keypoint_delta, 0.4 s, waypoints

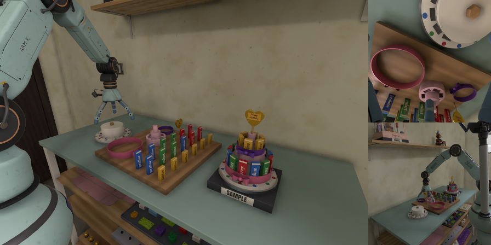R -347 290 869, 0 100 1, 64 -1 77, 142, tips 0 -95 139, 81 47 140, -81 47 139. Base. Camera 1286, 0 34 94, 100 0 0

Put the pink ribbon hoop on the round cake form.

R563505405573497462425501530t500500500i501500499m500500500 B500500500
